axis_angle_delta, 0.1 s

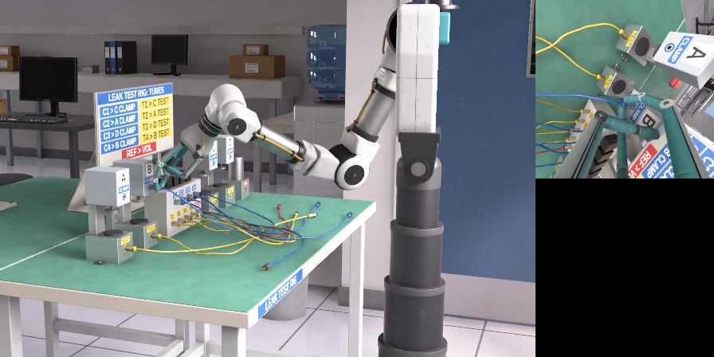R 652 -79 164, 66 -10 -75, 74 -12 67, 36, tips 0 53 154, 13 -3 198, -7 -3 197. Base. Camera -21 1854 562, 19 -96 -18, -98 -20 0

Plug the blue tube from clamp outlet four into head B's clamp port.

position: 1.1 -0.3 0.2; rotation: 0.11 -0.99 -0.06 0.3; gripper: 3.3; thumb: 0.0 0.0 0.0; index: -1.8 0.2 -0.4; middle: 1.5 0.4 -0.3
base: 0.0 0.0 0.0
